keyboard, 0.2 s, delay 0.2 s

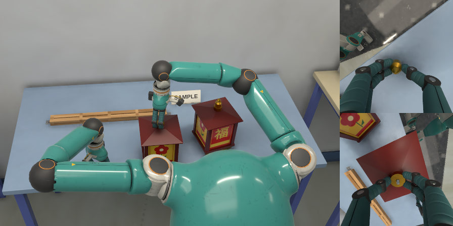R -2 1029 1059, -1 100 -2, -22 -2 -97, 22, tips 0 -19 145, 12 21 146, -12 21 147. L -238 1219 974, 0 100 0, -86 0 51, 16, tips 0 18 145, 12 -15 146, -12 -15 146. Base. Camera 1241, 2 68 73, 100 -3 0

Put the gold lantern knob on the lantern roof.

R> r15 z22 thumb 0 -13 0 index 0 12 0 middle 0 12 0 L> d15 r30 w7 q3 x15
